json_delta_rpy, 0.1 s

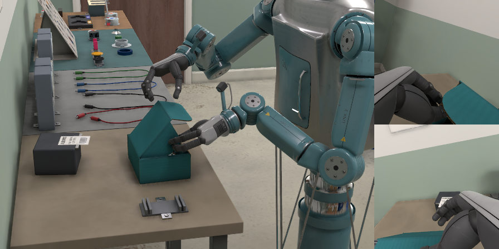R 503 -47 191, 20 75 -63, 96 -28 -2, 51, tips 15 14 124, 21 80 126, 4 80 125. L 506 89 107, 82 -40 -41, -44 -90 -1, 0, tips 16 -39 125, 21 -54 126, 5 -53 124. Base. Camera 880 1497 724, -26 -90 -36, -96 28 0

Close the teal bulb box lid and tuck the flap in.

{"right": {"position": {"x": 0.4, "y": 12.3, "z": -0.8}, "rotation": {"roll": -1.1, "pitch": 1.0, "yaw": 3.5}}}
